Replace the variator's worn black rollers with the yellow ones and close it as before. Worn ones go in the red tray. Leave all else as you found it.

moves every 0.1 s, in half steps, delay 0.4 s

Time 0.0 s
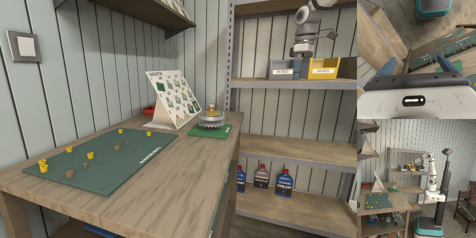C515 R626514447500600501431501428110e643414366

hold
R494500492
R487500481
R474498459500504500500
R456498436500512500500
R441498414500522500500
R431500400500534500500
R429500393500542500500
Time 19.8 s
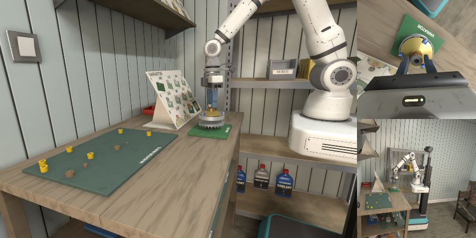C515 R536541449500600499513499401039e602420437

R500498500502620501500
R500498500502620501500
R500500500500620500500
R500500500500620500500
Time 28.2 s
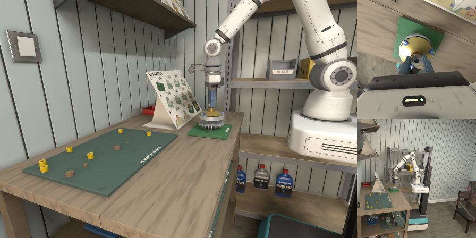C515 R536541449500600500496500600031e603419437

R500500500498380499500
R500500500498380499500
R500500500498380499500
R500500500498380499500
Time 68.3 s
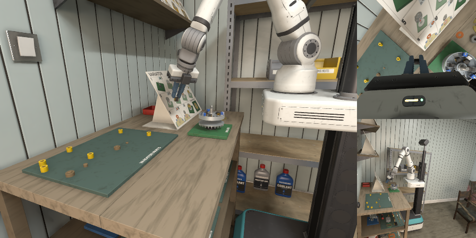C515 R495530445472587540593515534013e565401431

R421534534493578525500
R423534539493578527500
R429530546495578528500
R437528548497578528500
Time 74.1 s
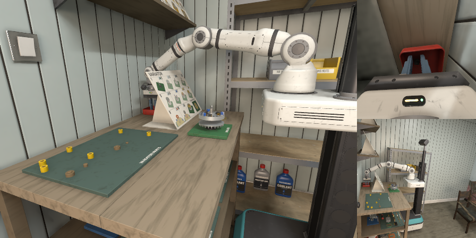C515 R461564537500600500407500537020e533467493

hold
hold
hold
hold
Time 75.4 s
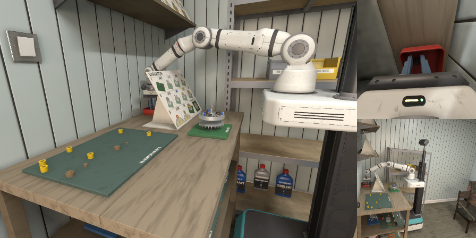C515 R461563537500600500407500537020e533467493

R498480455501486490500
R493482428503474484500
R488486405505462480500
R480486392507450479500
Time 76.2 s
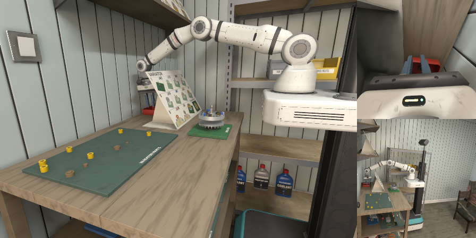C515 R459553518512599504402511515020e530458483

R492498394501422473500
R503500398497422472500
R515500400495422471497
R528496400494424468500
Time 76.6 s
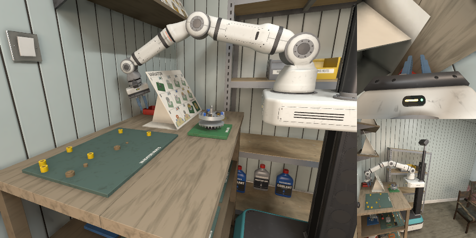C515 R454552494523595519411528464020e524458465

R543494400491426465500
R560492404487432464500
R577488412482438466500
R593482426479450469500
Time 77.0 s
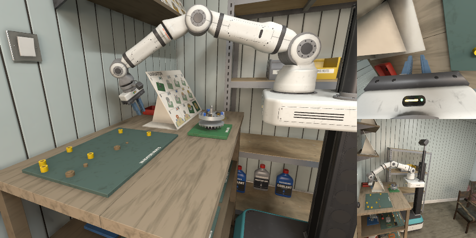C515 R455552471527590533454542422020e521457449

R606480443477464473500
R615480461476476477500
R618478477477486481500
R620478490478496484500
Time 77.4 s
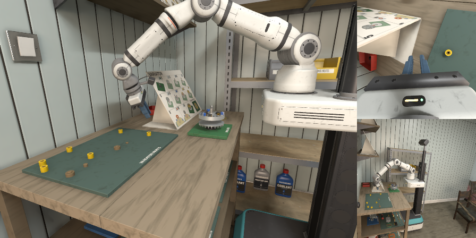C515 R469550451532587539508538408017e525447435

R618480502479504487500
R609482510482510490500
R599484515486512493500
R588488515489514496500
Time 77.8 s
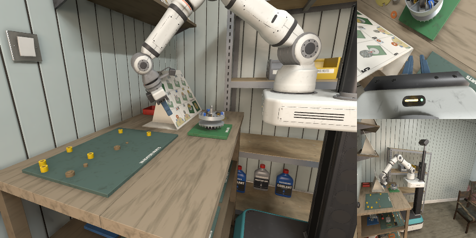C515 R494546444539587531529520406017e534431432

R577490516491514497500
R562490515493512496500
R551492511495512496500
R533496507496508499500
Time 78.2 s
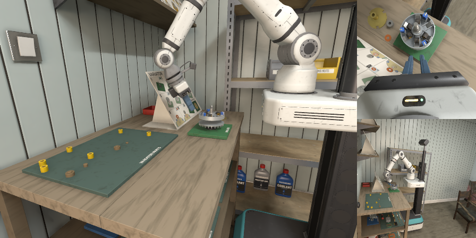C515 R517542446546587518525506403017e544418437

R518500504498504499500
R506506502
R502512501
hold
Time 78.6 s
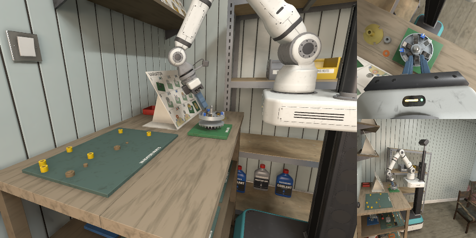C515 R530541448549587509516501401017e550412442

R500502500
hold
hold
hold
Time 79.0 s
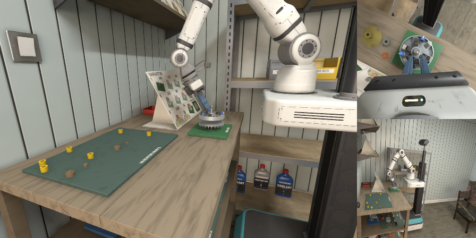C515 R531542449549587508516500401017e550412443

R500510500
R500520500
R500522500498500499500
R500518500
R500514500
R500510500
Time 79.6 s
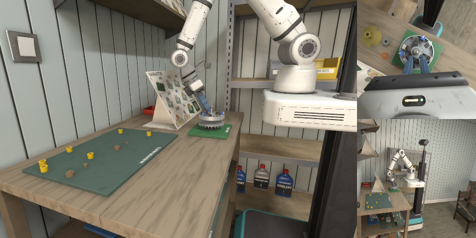C515 R531543449549587508516500401017e549413443

hold
hold
R500500500500500500494
hold
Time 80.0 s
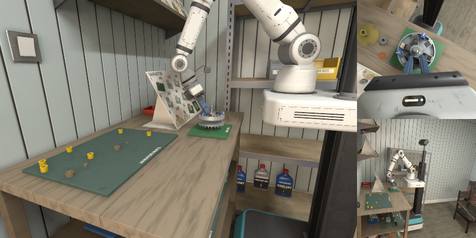C515 R531547449549587507516500401017e546415443

hold
hold
hold
hold
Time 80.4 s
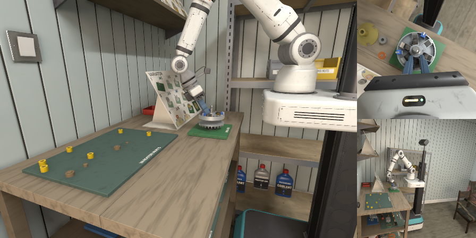C515 R531548449549587507516500401017e546416443

R500488500
R498478499
R490472499502498501500
R478474497504496501500
R450478491506490502500
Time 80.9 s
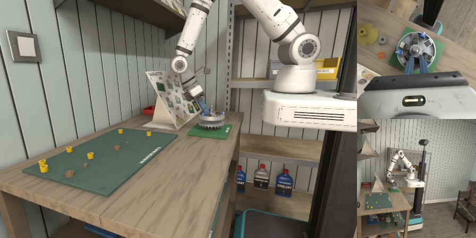C515 R531548449549587507516500401013e546416443

R422484488509486503500
R395492485513486505500
R379502484517486506500
R373512488520488509500
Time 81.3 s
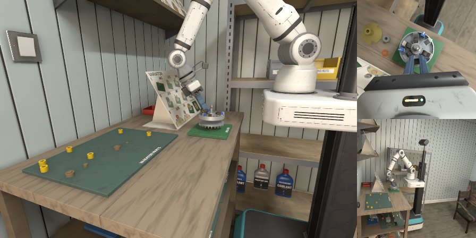C515 R528543448549587509517501401013e549413442

R374520497521492512500
R376524510523500514500
R376526523524508517500
R382526542524520523500
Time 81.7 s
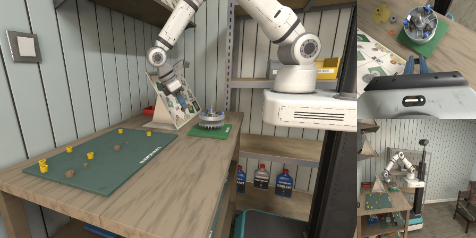C515 R504541445543587525528513405013e542420436

R393526561523534527500
R409524581521552532500
R423522596519566538500
R444516601514576539500
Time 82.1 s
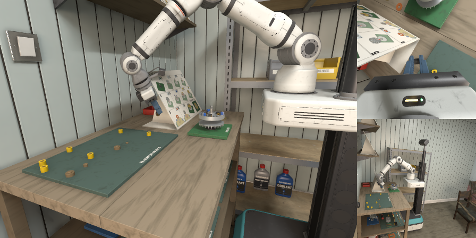C515 R480545447536585537526529408013e530437432

R463510603510580537500
R478504602509582535500
R488504602505582534500
R500502604502582530500
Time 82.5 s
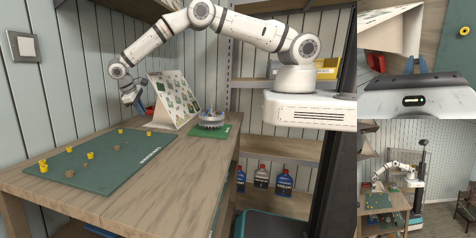C515 R458550465531587538476545414013e522454441

R513500610499582527500
R522502615496580524500
R526502615494574523500
R528504611495564521500
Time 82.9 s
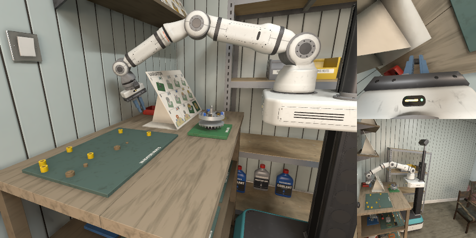C515 R453551488527593524421536449013e521460456

R525504606495554520500
R518506595496542518500
R513508585496532518500
R509506573499524516500
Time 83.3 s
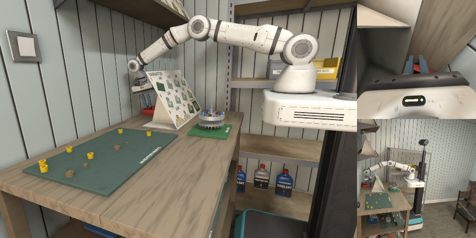C515 R458552512518598507402518502013e526459474

R506504563500518513500
R502504545501510509500
R499502527500504506500
R500498513
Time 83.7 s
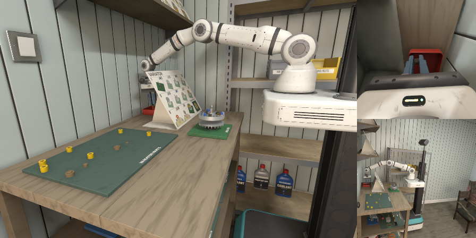C515 R462554532506600500405506531013e532460488

hold
R500500500502500501500
hold
hold
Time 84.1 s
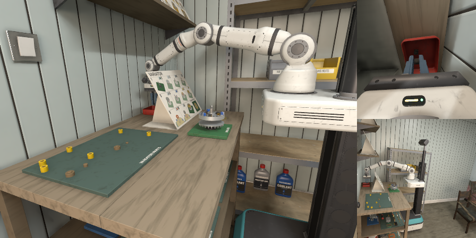C515 R462554541500600500407500537013e535462494

R501516503
R502532505
R504538508
R502530507
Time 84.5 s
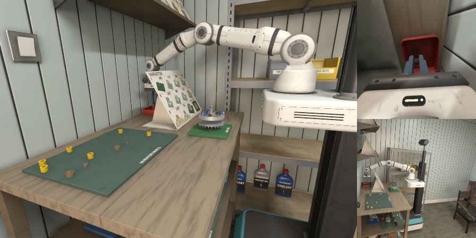C515 R462554541500600500407500537013e535462494

R501520504
R501514503500502500508
R502508501
hold
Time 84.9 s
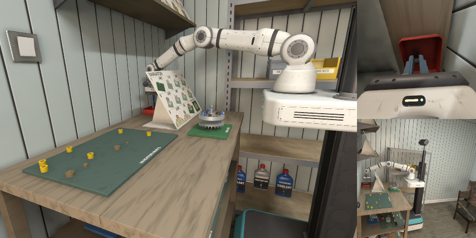C515 R463560543500600500407500537013e535466495

hold
hold
hold
hold
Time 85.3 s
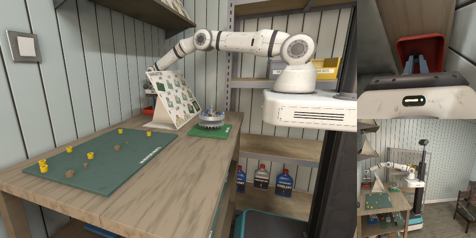C515 R463563543500600500408500538019e535469496

hold
hold
hold
hold
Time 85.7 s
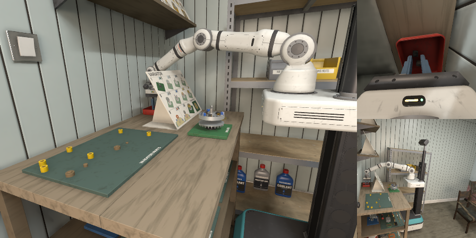C515 R463563543500600500408500538021e535469496

hold
hold
R500486500
R500472500
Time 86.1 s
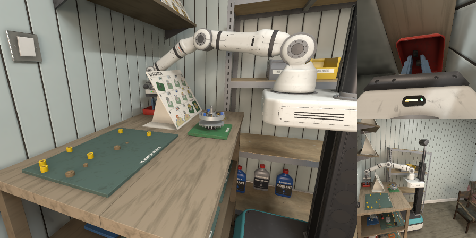C515 R463563543500600500408500538021e535469496

R501466498
R501468490499498497500
R499474466499494491500
R495478439500488487500
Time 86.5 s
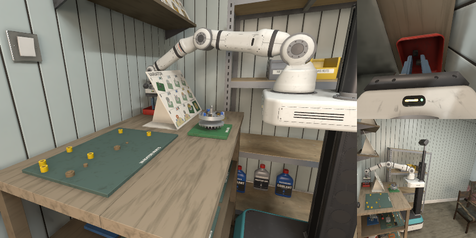C515 R463561543500600500408500538021e535468496

R491484410503478484500
R485484389505466480500
R477486382507454479500
R471490382507444479500
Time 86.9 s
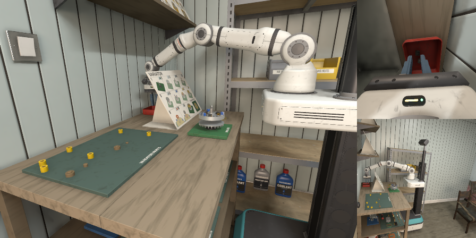C515 R463556540502600500407502536021e534463494

R470494384507432479500
R472496385507424479500
R479498389506418477500
R487498396502416475500
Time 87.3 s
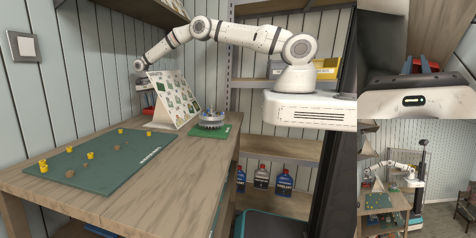C515 R459552515517598507402516508021e529458480

R498500402500418475500
R507500405499418472496
R520498410496418469500
R532496414494418468500
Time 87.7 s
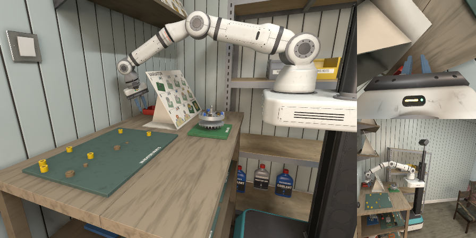C515 R453552490524594524417533454021e523459462

R546492416490420467500
R560490417488422466500
R579486423488424466500
R596482429488428468500
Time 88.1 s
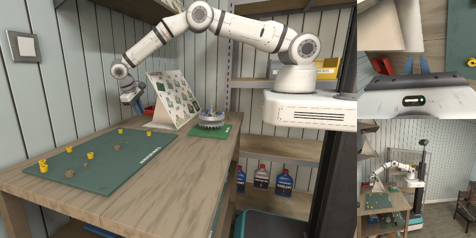C515 R456552470524589538468545416017e522455446

R609476442487436470500
R617474453488446473500
R621476467489452475500
R623476479489456477500
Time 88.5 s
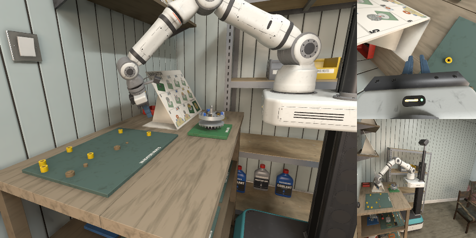C515 R467550454522587545524540411017e527442434

R622476491490462480500
R614480499493466483500
R604484504495470484500
R593486506494474485500
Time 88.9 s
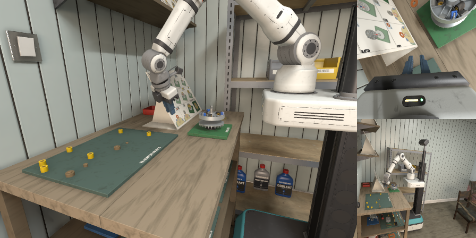C515 R495544443519587546570521432017e540424427

R579490510494478487500
R568494511496482488500
R550500509499486491500
R534506505498492495500
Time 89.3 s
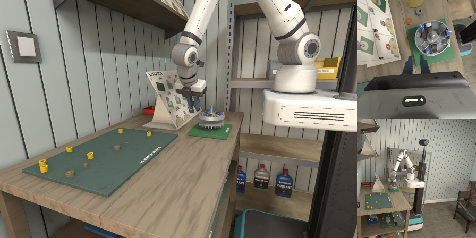C515 R520541442518587547587508452017e553411426

R516510503499496497500
R504514501
hold
R500504500
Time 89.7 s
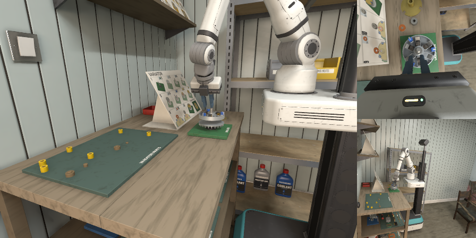C515 R533540444518587547593501464017e560405427

hold
hold
hold
R500510500
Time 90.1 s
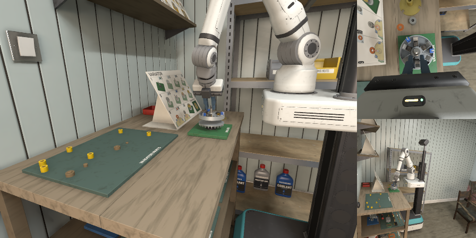C515 R534542445518587547594500465017e559406426

R502520501
R500522500
R500518500
R502514501
R500510500
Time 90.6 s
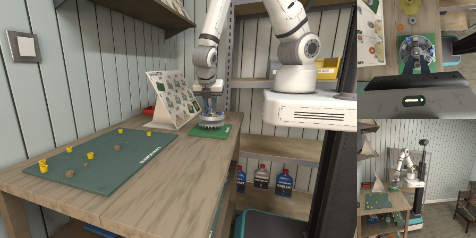C515 R534543445518587547593500465017e558407426

hold
hold
R502500501500500500495
hold
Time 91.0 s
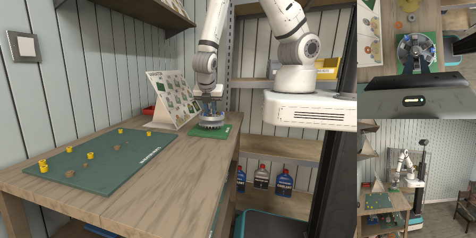C515 R534547445518587547593500464017e555410425

R500500500
hold
R500500500500500500497
hold
R500500500500500500496
